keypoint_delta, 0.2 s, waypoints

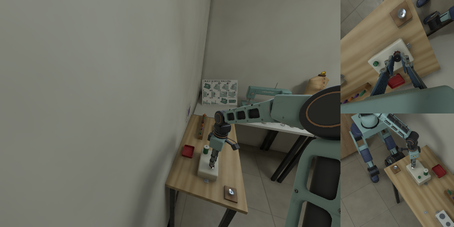R 239 581 467, 0 100 0, -60 0 -80, 23. Camera 703, 0 52 86, 100 0 0

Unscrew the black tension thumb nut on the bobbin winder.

R498499500482500502522500502
